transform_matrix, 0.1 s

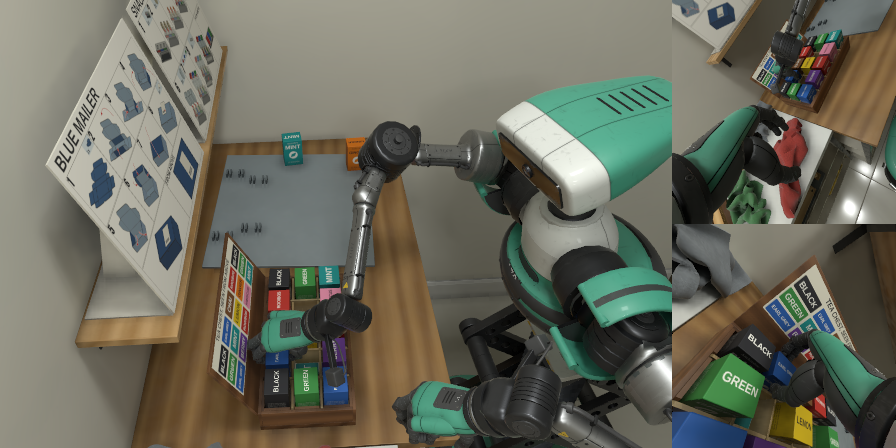R 596 30 94, 11 -31 -94, 98 -9 15, 40, tips 15 20 124, 24 74 125, 7 75 125, -10 43 56, -22 42 51. L 376 297 243, 0 0 -100, -77 64 0, 60, tips 15 -9 125, 24 -84 126, 6 -84 125, -10 -40 66, -21 -39 59. Base. Camera 571 683 1026, -10 -73 -68, -99 14 -1
right matrix: 0.134 0.984 0.115 0.596 0.947 -0.093 -0.307 0.030 -0.291 0.150 -0.945 0.094; gripper: 0.040; thumb: 0.015 0.020 0.124; index: 0.024 0.074 0.125; middle: 0.007 0.075 0.125; ring: -0.010 0.043 0.056; little: -0.022 0.042 0.051
left matrix: -0.642 -0.766 -0.001 0.376 -0.766 0.642 0.002 0.297 -0.001 0.002 -1.000 0.243; gripper: 0.060; thumb: 0.015 -0.009 0.125; index: 0.024 -0.084 0.126; middle: 0.006 -0.084 0.125; ring: -0.010 -0.040 0.066; little: -0.021 -0.039 0.059
base: 0.000 0.000 0.000

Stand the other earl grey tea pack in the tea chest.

right matrix: 0.134 0.984 0.116 0.596 0.948 -0.093 -0.306 0.030 -0.290 0.151 -0.945 0.095; gripper: 0.042; thumb: 0.016 0.018 0.124; index: 0.024 0.076 0.125; middle: 0.007 0.076 0.125; ring: -0.010 0.043 0.055; little: -0.021 0.041 0.051
left matrix: -0.642 -0.767 -0.001 0.376 -0.767 0.642 0.001 0.297 -0.001 0.001 -1.000 0.243; middle: 0.006 -0.083 0.125; ring: -0.010 -0.040 0.065
